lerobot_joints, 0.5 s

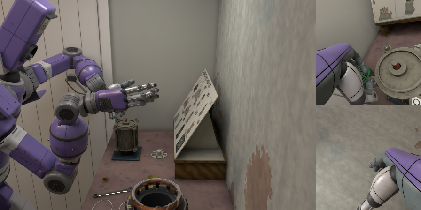R joints 60 -3 15 136 8 -70 79, 545 -237 490, 83 53 18, 52 -85 10, 96, tips 15 -12 123, 21 106 124, 4 106 125, -13 107 122. L joints 133 64 -118 132 54 -91 115, 439 279 169, 0 0 -100, -72 -70 0, 11, tips 18 -29 107, 17 -65 108, 7 -44 74, -10 -40 66. Torso joints 449. Base. Camera 525 -1099 747, 7 93 -35, 100 -8 0
{"right_j1.pos": 59.9, "right_j2.pos": -3.0, "right_j3.pos": 15.0, "right_j4.pos": 135.7, "right_j5.pos": 7.7, "right_j6.pos": -70.0, "right_j7.pos": 79.1, "right_grip.pos": 100, "right_thumb_x.pos": 15.0, "right_thumb_y.pos": -12.1, "right_thumb_z.pos": 123.1, "right_index_x.pos": 21.1, "right_index_y.pos": 105.7, "right_index_z.pos": 124.2, "right_middle_x.pos": 4.0, "right_middle_y.pos": 106.3, "right_middle_z.pos": 125.3, "right_ring_x.pos": -12.5, "right_ring_y.pos": 106.7, "right_ring_z.pos": 121.6, "left_j1.pos": 132.8, "left_j2.pos": 64.0, "left_j3.pos": -118.1, "left_j4.pos": 132.2, "left_j5.pos": 54.4, "left_j6.pos": -91.1, "left_j7.pos": 114.6, "left_grip.pos": 11, "left_thumb_x.pos": 18.1, "left_thumb_y.pos": -28.9, "left_thumb_z.pos": 106.9, "left_index_x.pos": 17.4, "left_index_y.pos": -65.3, "left_index_z.pos": 107.9, "left_middle_x.pos": 6.7, "left_middle_y.pos": -43.9, "left_middle_z.pos": 73.6, "left_ring_x.pos": -10.0, "left_ring_y.pos": -40.4, "left_ring_z.pos": 65.6, "t1.pos": 448.6, "forward.pos": 0.0, "left.pos": 0.0, "turn_left.pos": 0.0}

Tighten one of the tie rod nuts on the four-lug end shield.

{"right_j1.pos": 59.8, "right_j2.pos": -3.0, "right_j3.pos": 15.0, "right_j4.pos": 135.6, "right_j5.pos": 7.7, "right_j6.pos": -69.9, "right_j7.pos": 79.1, "right_grip.pos": 100, "right_thumb_x.pos": 14.9, "right_thumb_y.pos": -12.0, "right_thumb_z.pos": 123.1, "right_index_x.pos": 21.1, "right_index_y.pos": 105.6, "right_index_z.pos": 124.2, "right_middle_x.pos": 3.9, "right_middle_y.pos": 106.3, "right_middle_z.pos": 125.3, "right_ring_x.pos": -12.6, "right_ring_y.pos": 106.7, "right_ring_z.pos": 121.6, "left_j1.pos": 131.3, "left_j2.pos": 61.9, "left_j3.pos": -117.4, "left_j4.pos": 130.9, "left_j5.pos": 55.7, "left_j6.pos": -93.7, "left_j7.pos": 119.7, "left_grip.pos": 8, "left_thumb_x.pos": 17.6, "left_thumb_y.pos": -31.9, "left_thumb_z.pos": 105.4, "left_index_x.pos": 17.9, "left_index_y.pos": -62.3, "left_index_z.pos": 106.4, "left_middle_x.pos": 6.7, "left_middle_y.pos": -43.8, "left_middle_z.pos": 73.3, "left_ring_x.pos": -10.0, "left_ring_y.pos": -40.4, "left_ring_z.pos": 64.7, "t1.pos": 448.7, "forward.pos": 0.0, "left.pos": 0.0, "turn_left.pos": 0.0}
